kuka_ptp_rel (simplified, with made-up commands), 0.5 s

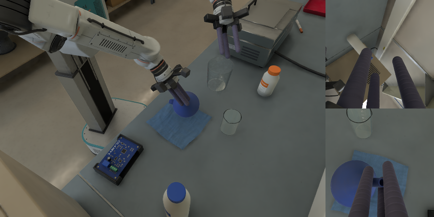R joints 147 36 20 126 49 49 39, 629 -273 170, 61 -13 -78, 48 -73 49, 20. L joints 97 19 93 74 103 44 110, 754 -174 351, 31 -82 -48, 86 2 51, 42. Torso joints 778. Camera 738 -787 803, -23 57 -79, 95 29 -7

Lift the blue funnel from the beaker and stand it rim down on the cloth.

R: PTP_REL {A1 -4.96, A2 -13.76, A3 -1.02, A4 2.37, A5 -11.76, A6 10.05, A7 1.57}
R: GRIP(13.7)
